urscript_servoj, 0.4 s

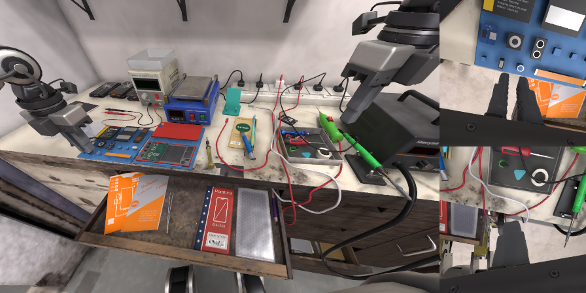R joints 139 70 -110 118 -64 105 39, 330 -300 270, 0 0 -100, 17 -98 0, 0. L joints 100 60 -96 95 -85 92 20, 461 322 139, 0 -1 -100, -25 -97 1, 12. Torso joints 228. Base. Head -8 45. Camera 121 -11 431, 70 -10 -71, -14 -99 0
servoj([2.4225, 1.2185, -1.9262, 2.0591, -1.1088, 1.8355, 0.6763]) # right
rq_move(255) # right
servoj([1.7369, 1.0505, -1.6676, 1.6561, -1.4781, 1.6095, 0.3488]) # left
rq_move(227) # left
set_torso([0.228])
set_base([0.000, 0.000, 0.0000])
set_head([-0.1390, 0.7850])

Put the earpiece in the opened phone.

servoj([2.4233, 1.2176, -1.9257, 2.0586, -1.1085, 1.8361, 0.6766]) # right
rq_move(254) # right
servoj([1.7274, 1.0841, -1.6685, 1.6381, -1.4964, 1.6088, 0.2794]) # left
